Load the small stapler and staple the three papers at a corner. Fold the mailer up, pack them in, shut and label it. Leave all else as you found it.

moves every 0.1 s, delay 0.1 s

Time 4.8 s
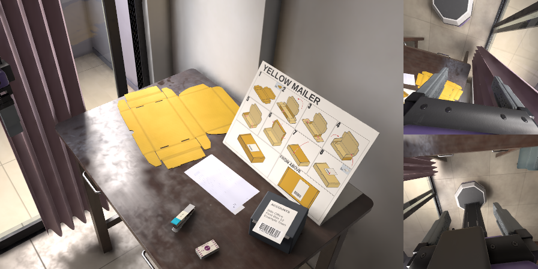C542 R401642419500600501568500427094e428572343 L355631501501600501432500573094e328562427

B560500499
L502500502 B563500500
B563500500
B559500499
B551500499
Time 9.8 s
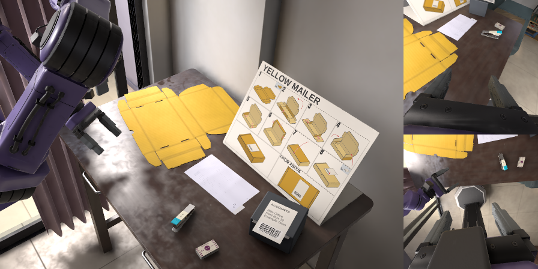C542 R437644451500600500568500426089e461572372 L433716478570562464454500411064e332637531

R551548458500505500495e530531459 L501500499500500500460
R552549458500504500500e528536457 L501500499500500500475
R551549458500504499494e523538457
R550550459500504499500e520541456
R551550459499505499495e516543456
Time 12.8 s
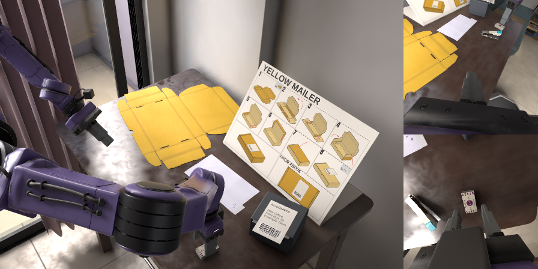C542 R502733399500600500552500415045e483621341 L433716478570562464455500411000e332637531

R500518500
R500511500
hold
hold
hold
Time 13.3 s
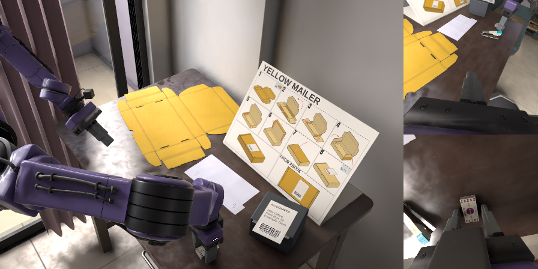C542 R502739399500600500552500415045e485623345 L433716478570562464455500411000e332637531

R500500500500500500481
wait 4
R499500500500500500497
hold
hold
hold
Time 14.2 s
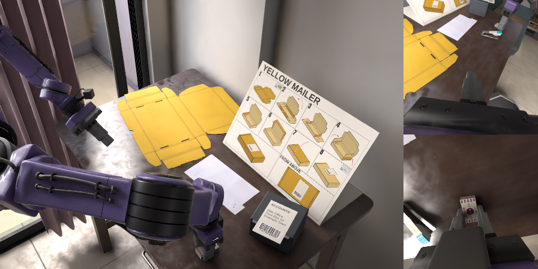C542 R502739399500600500552500415028e485623345 L433716478570562464455500411000e332637531

R501473499500498500500e492496480
R499447501500494500500e484492463
R493431510500479500500e482489461
R482434522500464500500
R470455538499452500500
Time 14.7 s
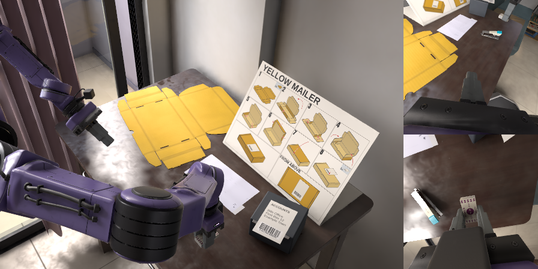C542 R500721401500600501567500426028e480620334 L433716477570562464454500411000e332637531

R461475552499447500500
R454491561499446500500e518479560
R451498564500446500500e516486567
R449500564500446501500e512491570
R449500564500445501500e507495572
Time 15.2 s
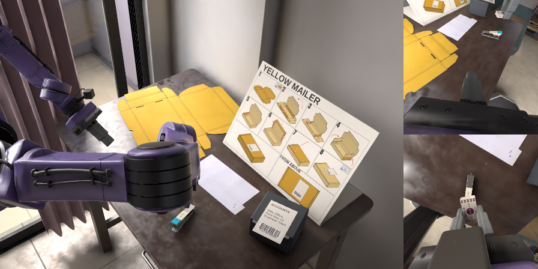C542 R485715422501600499599499485028e485613350 L433716478570562464455500411000e332637531

R449499565501445501500e503502569
R450499566501446501500e498506568
R450500565501446500500e493510568
R450501565501447500500e488514568
R451507563501451500500e484518565
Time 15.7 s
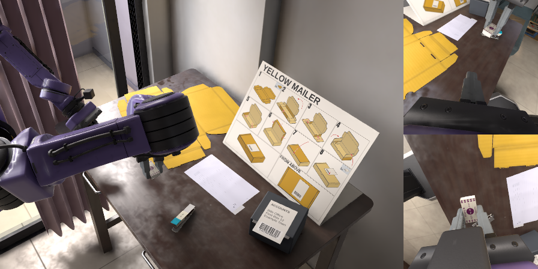C542 R463715452501600499576500565028e485614386 L433716478570562464455500411000e332637531

R454517559501458501500e481525561 L500503500
R466539543501473501500e482537551 L501518499
R480555526501486500500e486542536 L504535498
R492549511501495500500 L509548495
L514549493
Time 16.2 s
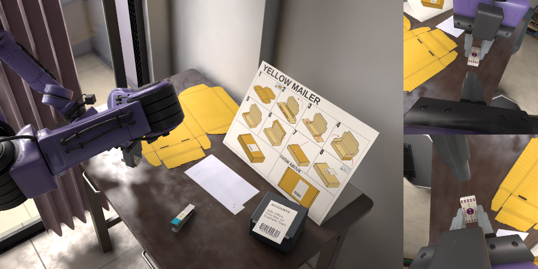C542 R450730468500600499545501589028e478627406 L434725477570562464454500411000e334645529

L512535493
hold
hold
L500501500
hold
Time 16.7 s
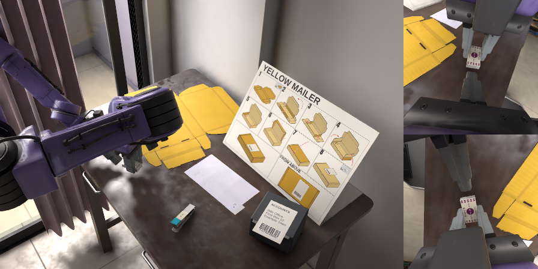C542 R450732468500600500545500589028e478629406 L437733475570561464454500411000e337653527

hold
L506500497
L511500495
L514500493
L513499493
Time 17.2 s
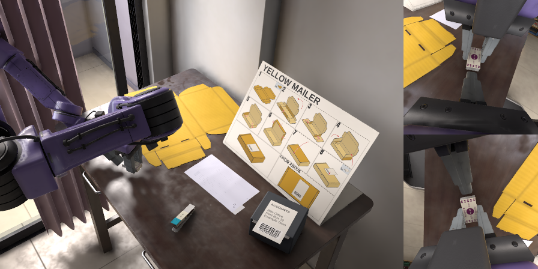C542 R450732468500600500545500589028e478629406 L439734474570562464454500411000e338653527

hold
L504499498
hold
hold
L494500503
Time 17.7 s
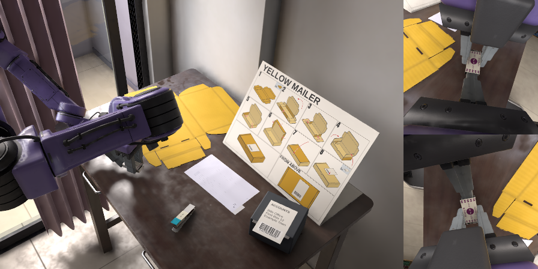C542 R451732468501600500545500589028e478629406 L442734473570562464455500411000e341654526

R498501500 L489499506
R499507500 L489498505500500498500
R500514500 L496495502499500497500
R500519500 L502494499499500496500
R500519500500500500510 L505494498498501496500
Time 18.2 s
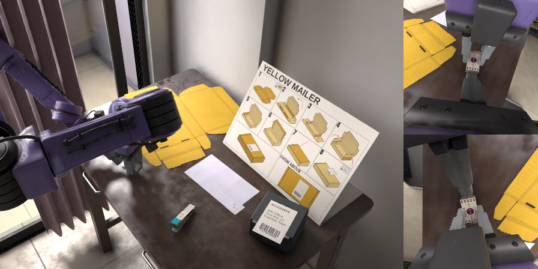C542 R450735468500600500545500589028e478630406 L439733475571560464455500411000e338654527

R500514500 L504496498
hold
L500499499
R501500499
R508500496
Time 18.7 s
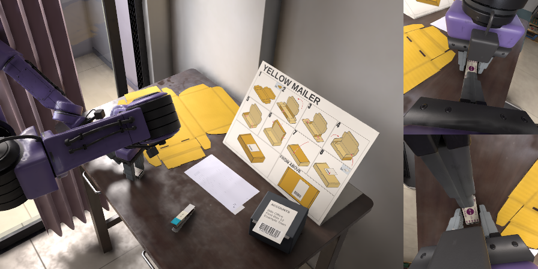C542 R450739468500600500545500589038e477633408 L440731474573557462454500411000e337655526

R515499493 L502500499
R521499490e510501484 L512500494
R522499489e510500483 L523501488
R516500492 L531503484
L532506483
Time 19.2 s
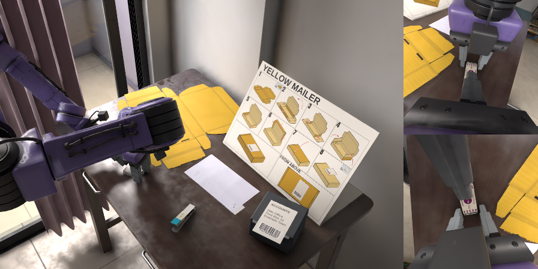C542 R457739465500600500545500589038e480633403 L446732471573557462454500411000e343657525

R503500498 L523508488
R500499500500500500485 L511508494
R500499500 L503507499
L500507500
hold
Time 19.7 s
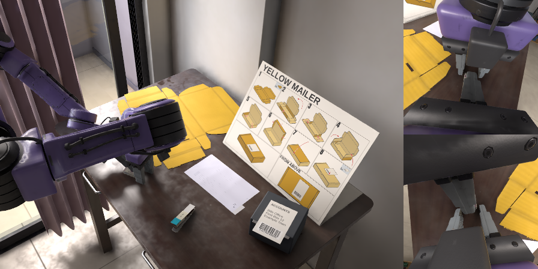C542 R458739464500600500545500589038e480633402 L452734468573557462454501411000e348660523

R502501500 L499507501
R507501497
R513501494
R518501492 L499507501
R520501491
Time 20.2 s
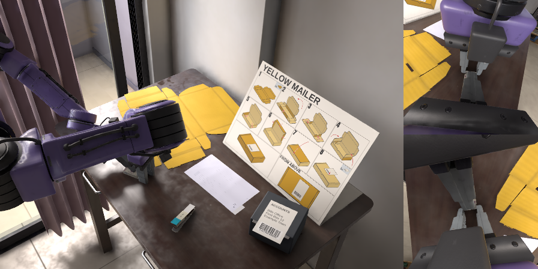C542 R460739463500600500545500589027e481632401 L452734468574556462454501411000e348660522

R520501491
R519501491
R513501494
R507501497500501500513
R504501499
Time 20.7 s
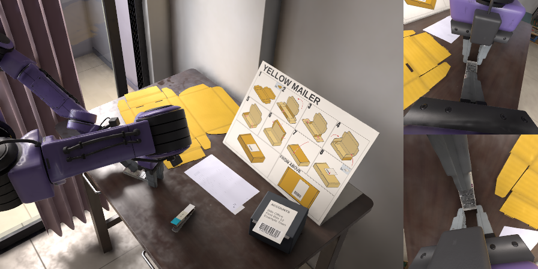C542 R467739460500600500545500589030e483632396 L452734468574556462454501411000e348661522

R502500500
hold
R500499501500501500500
R500495500498509501500e501501498
R500491500496518503500e500497500
R500489499494531505500e500494501
